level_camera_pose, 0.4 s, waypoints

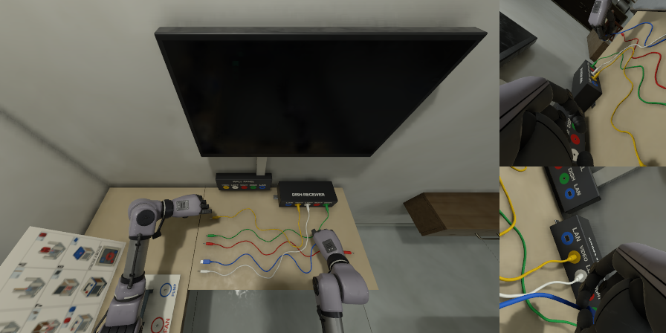R 293 727 153, 36 86 37, -42 -21 88, 0, tips 14 39 108, 21 53 110, 5 45 64, -12 42 57, -28 39 52. L -190 666 244, 27 91 31, -95 30 -8, 10, tips 16 -29 108, 22 -64 109, 5 -43 74, -11 -40 66, -27 -38 59. Base. Head 0 55. Camera 809, 0 82 57, 100 0 0
R573682288536586537458479588000t500500500i500500500m500500500r500500500l500500500 L452666311527591531405530492010t500500500i500500500m500500500r500500500l500500500 B500500500 E500500

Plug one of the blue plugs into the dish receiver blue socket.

R560683298515588544436475573000t503509495i499490494m500500499l500500499 L453666311527591531405530492010
